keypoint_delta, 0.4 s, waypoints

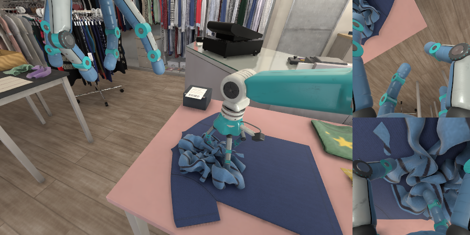R 154 362 363, 0 100 8, -99 -1 12, 54, tips 0 -34 123, 95 0 110, 0 34 123, -97 0 108. L -98 59 212, -1 100 1, -18 1 -98, 28, tips 0 31 123, 76 0 122, 0 -10 123, -75 0 122. Base. Head 5 35. Camera 1202, 0 58 82, 100 0 0

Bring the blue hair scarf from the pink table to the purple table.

R500522500495500501504500500t500500500i503500497m500500500r500500500 L500500499499500497501500506t500499500i501500500m500501500r499500500 B499500500 E501500
